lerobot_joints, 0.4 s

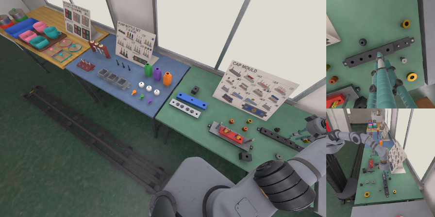R joints 19 3 77 42 -17 65 -73, 707 -252 105, 9 -3 -99, 54 -84 8, 21. Torso joints 874. Base. Head 40 60. Camera -10 211 891, 38 32 -87, 64 -77 0
{"j1.pos": 18.6, "j2.pos": 3.5, "j3.pos": 77.2, "j4.pos": 42.0, "j5.pos": -17.3, "j6.pos": 64.6, "j7.pos": -72.6, "grip.pos": 17, "t1.pos": 874.4, "forward.pos": 0.0, "left.pos": 0.0, "turn_left.pos": 0.0, "pan.pos": 40.0, "tilt.pos": 60.3}

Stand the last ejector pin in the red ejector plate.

{"j1.pos": 19.0, "j2.pos": 3.0, "j3.pos": 82.3, "j4.pos": 37.9, "j5.pos": -16.9, "j6.pos": 63.3, "j7.pos": -72.1, "grip.pos": 17, "t1.pos": 874.4, "forward.pos": -0.1, "left.pos": 0.2, "turn_left.pos": 0.0, "pan.pos": 40.0, "tilt.pos": 60.3}
